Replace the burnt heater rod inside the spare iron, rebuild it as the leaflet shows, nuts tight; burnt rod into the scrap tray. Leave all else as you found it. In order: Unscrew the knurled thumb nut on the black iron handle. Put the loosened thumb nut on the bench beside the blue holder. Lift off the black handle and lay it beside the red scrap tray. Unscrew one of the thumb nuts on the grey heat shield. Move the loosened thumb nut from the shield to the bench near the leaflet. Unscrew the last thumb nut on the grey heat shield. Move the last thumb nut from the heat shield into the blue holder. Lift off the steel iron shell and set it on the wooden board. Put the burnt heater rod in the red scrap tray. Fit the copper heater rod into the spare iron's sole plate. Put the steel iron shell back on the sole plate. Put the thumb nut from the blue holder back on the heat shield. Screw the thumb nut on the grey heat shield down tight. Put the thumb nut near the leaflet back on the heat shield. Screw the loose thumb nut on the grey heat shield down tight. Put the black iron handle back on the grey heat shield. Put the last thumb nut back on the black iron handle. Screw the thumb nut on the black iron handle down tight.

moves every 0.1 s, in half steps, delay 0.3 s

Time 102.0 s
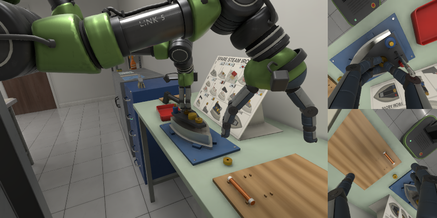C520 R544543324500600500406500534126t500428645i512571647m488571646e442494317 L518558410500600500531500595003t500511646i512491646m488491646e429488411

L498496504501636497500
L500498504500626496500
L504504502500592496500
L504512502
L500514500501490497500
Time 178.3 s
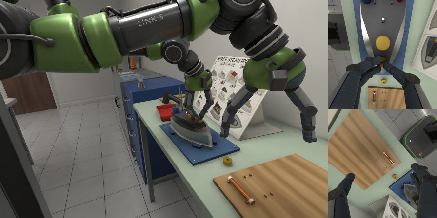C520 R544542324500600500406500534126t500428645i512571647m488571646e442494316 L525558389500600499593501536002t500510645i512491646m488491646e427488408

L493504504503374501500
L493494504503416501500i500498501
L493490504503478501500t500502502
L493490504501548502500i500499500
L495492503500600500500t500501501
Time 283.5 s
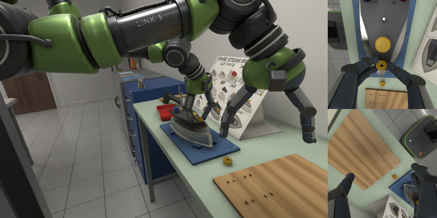C520 R543542324500600500406500534126t500427645i512571647m488572647e441494316 L525561389499600500595501530017t500518645i512484646m488483646e427488408

L495470499i500497500
Lt500502500m500498500
Li500498500
hold
R498498501
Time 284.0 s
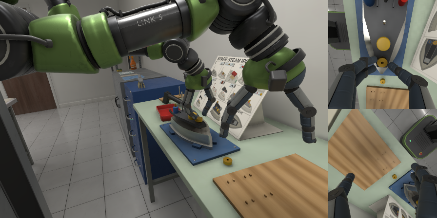C520 R543542324500600500406500534126t500427645i512571647m488572647e441494316 L525557389500600500595500530025t500522645i512480646m488480646e426488409

Lm500499500
L498498501500488500500t500496500i500504500m500504500
L498498501500466500500
L498498501500446500500
L498498501502434499500t500496500i500504500m500504500
L498500501502430499500i500504500m500504500
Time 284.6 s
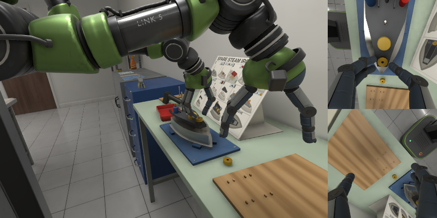C520 R543542324500600500406500534126t500427645i512571647m488572647e441494316 L525557389499600500594501533024t500521645i512480646m488480646e426488409

L498498501502428499500t500496500i500504500m500504500
L498498501500428500500t500496500i500504500m500504500
L498498501500428500500i500504500m500504500
L497498502500428500500t500496500i500504500m500504500
L498498501500428500500t500499500i500501500m500501500
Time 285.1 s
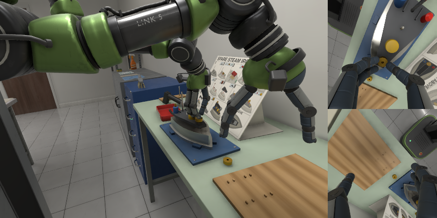C520 R543542324500600500406500534126t500427645i512571647m488572647e441494316 L525557389500600500569500572013t500516645i512485646m488485646e431486405

L498498501501428502500t500495499i500503499m500503499
L498498501501428502500t500499500i500501500m500501500
L497502502501442502500t500495498i500504499m500504499
L497510502500464500500t500500501i500500501m500501500
L497514502500508500500t500495498i500504499m500504499
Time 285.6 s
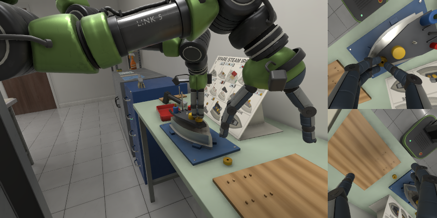C520 R543542324500600500406500534126t500427645i512571647m488572647e441494316 L525557389500600499519501598003t500510644i512490646m488490646e443479401

L498510501500562500500t500501500i500500501m500500501
L496508500500608500500t500502501i500499501m500499501
L495506503500634500500
L494506506502642499500i500499501m500498501
L494506506501644497500t500497499i500503499m500502499
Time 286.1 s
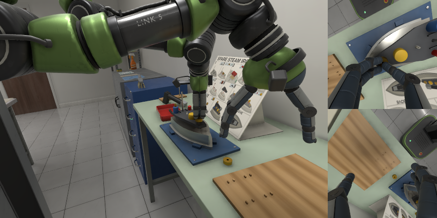C520 R543542324500600500406500534126t500427645i512571647m488572647e441494316 L525558389500600499523501597000t500508644i512492646m488493645e444478400

L496506505501642497500t500493497i500506498m500506498
L496506505501634497500
L498502504500618496500m500503499
L500494504500582496500t500499500i500501500m500501500
L500486504500536496500t500501501i500500501m500498501
